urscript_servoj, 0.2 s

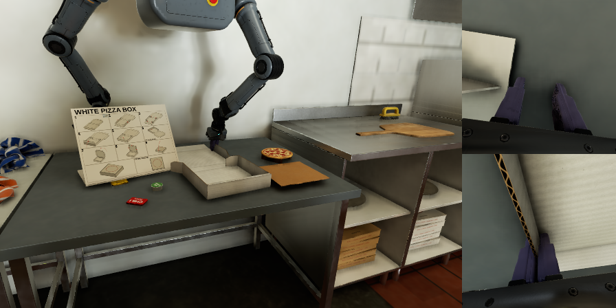R joints -39 7 -8 95 7 -33 13, 211 -255 19, 38 -4 -92, 13 99 1, 7. L joints 52 27 -117 66 -61 -19 46, 312 320 32, -23 33 -92, 97 1 -24, 40. Torso joints 680. Base. Camera -1005 526 461, 76 -57 -31, -59 -81 2
servoj([-0.6778, 0.1245, -0.1315, 1.6550, 0.1158, -0.5834, 0.2350]) # right
rq_move(237) # right
servoj([0.9161, 0.4661, -2.0451, 1.1436, -1.0630, -0.3308, 0.7958]) # left
rq_move(147) # left
set_torso([0.680])
set_base([0.000, 0.000, 0.0000])

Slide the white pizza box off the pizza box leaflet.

servoj([-0.6646, 0.1218, -0.1363, 1.6209, 0.1285, -0.5757, 0.2273]) # right
rq_move(254) # right
servoj([0.9172, 0.4690, -2.0450, 1.1493, -1.0645, -0.3325, 0.7979]) # left
set_base([0.000, 0.000, -0.0001])
